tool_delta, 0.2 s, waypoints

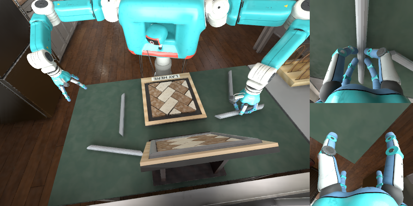R -488 559 526, 10 99 9, -99 10 4, 126, tips 0 -73 123, 73 0 123, 0 72 123, -73 0 123. L 400 598 378, 4 99 -13, -85 10 51, 24, tips 0 18 122, 19 0 123, 0 -19 123, -19 0 123. Base. Camera 629, -4 81 59, 100 5 0

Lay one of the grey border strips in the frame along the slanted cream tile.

R500500500t500500500i500500500m500500500r500500500 L501499484500500500485t500491495i485500493m500514493r514500493
